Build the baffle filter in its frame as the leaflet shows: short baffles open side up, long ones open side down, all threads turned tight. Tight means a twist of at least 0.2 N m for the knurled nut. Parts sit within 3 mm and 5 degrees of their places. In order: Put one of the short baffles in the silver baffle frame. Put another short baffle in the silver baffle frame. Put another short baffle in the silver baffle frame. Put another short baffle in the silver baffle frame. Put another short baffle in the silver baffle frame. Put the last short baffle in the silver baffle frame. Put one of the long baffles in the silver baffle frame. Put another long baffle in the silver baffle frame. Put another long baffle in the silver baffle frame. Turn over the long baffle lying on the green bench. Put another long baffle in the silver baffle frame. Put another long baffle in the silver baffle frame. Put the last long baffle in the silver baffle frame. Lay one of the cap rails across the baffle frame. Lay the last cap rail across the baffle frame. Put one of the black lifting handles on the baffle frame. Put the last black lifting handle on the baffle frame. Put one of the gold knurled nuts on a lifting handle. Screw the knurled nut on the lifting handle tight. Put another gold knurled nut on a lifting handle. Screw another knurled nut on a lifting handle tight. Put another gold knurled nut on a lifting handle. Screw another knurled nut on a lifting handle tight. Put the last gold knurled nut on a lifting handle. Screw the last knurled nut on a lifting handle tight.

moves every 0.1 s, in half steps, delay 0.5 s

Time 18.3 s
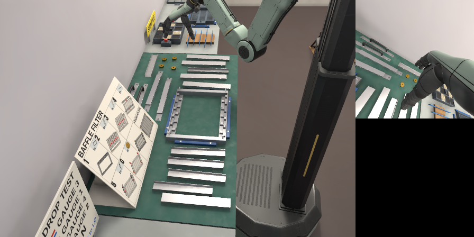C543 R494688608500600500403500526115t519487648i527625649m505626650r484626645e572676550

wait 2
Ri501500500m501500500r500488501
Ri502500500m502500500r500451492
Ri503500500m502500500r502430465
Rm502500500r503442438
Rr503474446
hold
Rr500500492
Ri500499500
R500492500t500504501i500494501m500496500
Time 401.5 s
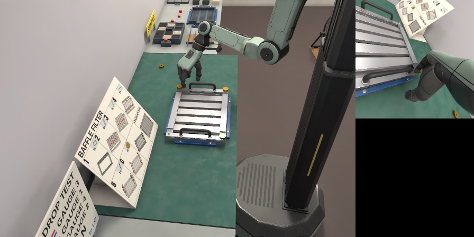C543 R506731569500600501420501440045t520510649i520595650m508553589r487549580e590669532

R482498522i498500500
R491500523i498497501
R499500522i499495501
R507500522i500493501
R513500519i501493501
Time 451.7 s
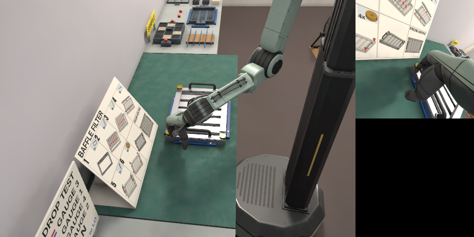C543 R490731471500600500441500581045t520511649i520597650m508552589r487549580e577666506

R493500524i499508500
R500500527i499508500
R509502526i498507500
R517502524
R523502519i497500500
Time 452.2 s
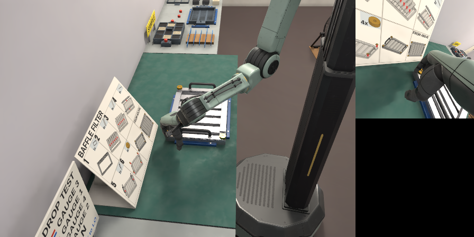C543 R484731472500600500441500581045t520511649i520597650m508552589r487549580e573664504

R524500512i498497500
R517500504i498494500
R506500499i500493500
Ri501493500
Ri502492501
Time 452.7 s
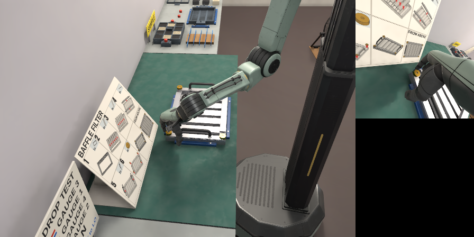C543 R485731478500600500441500580051t519511649i520609650m508552589r487549580e575665507

R502500497i502492501
R512500494i502492501
R520500490i502491501
R519502484i502489500
R515500479
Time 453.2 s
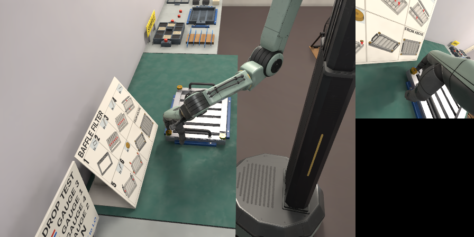C543 R488731479500600500441500581049t519511649i517606649m508552589r487549580e578666509

R507500473i503490500
R500500473
R492500477i502499501
R488500482i500505500
R483498486i499506500
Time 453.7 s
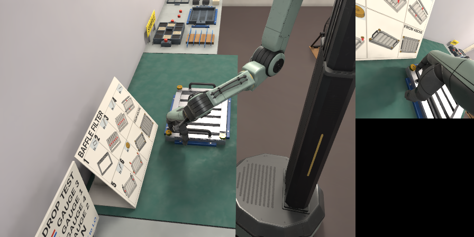C543 R491731478500600500442500581047t519511649i518602650m508552589r487549580e580667509

R480500493i499505500
R478500499i499503500
R478500507
R481500513i499505500
R486500520i499507500
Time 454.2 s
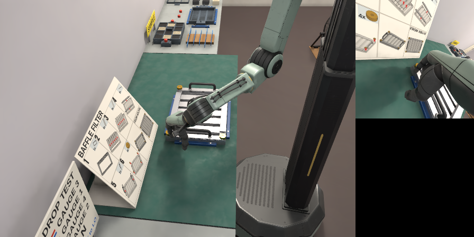C543 R490731471500600500441500581045t520511649i521598650m508552589r487549580e577666506

R493500524i499508500
R500500527i499508499
R509500529i498508499
R517502527i497506499
R523502519
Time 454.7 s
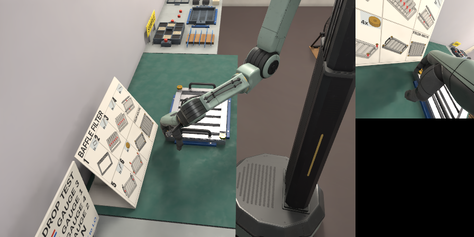C543 R484731472500600500441500581045t520511649i520597650m508552589r487549580e573664504

R525500510i498497500
R526502501i499494500
R522500493i500493500
R519502487i501492501
R514500480i501491501
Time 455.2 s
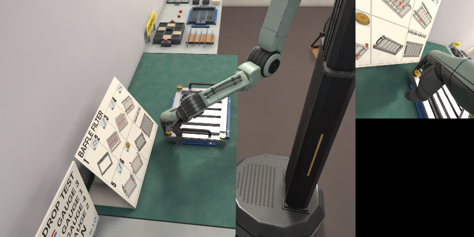C543 R485731478500600500441500580051t519511649i520609649m508552589r487549580e576666507

R507500476i502490501
R500500473i503491501
R491500474i503494501
R486500478
R482500484i501501500
